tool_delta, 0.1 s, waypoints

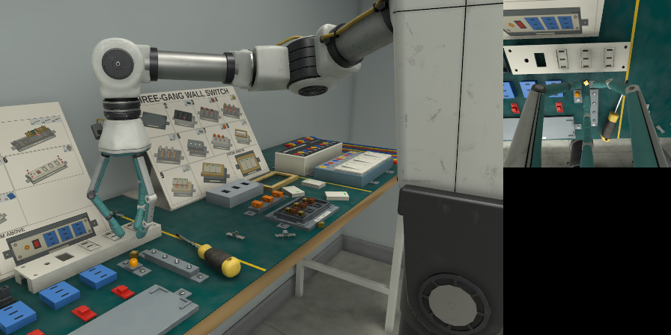R -214 303 661, 0 100 0, 93 0 38, 27, tips 0 -20 200, 17 10 200, -17 10 200. Base. Camera 359, 0 27 96, 100 -1 0

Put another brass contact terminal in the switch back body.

R500500515499500500500i500500500m500500500 B500500500
